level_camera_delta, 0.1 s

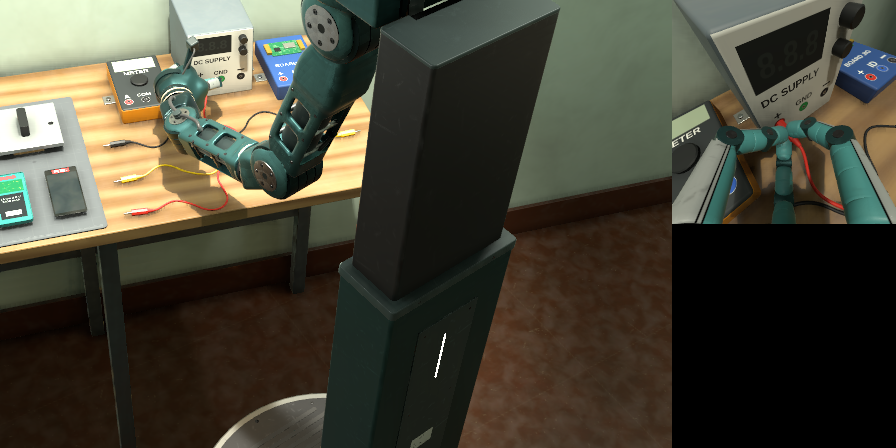R -166 1264 1650, 21 49 84, 71 51 -48, 1, tips 0 -3 145, 10 6 149, -10 6 149. Base. Camera 1311, 5 70 71, 100 -8 0

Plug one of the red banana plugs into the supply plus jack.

R501500500500500500526t500482508i510506504m489506504 B500500500
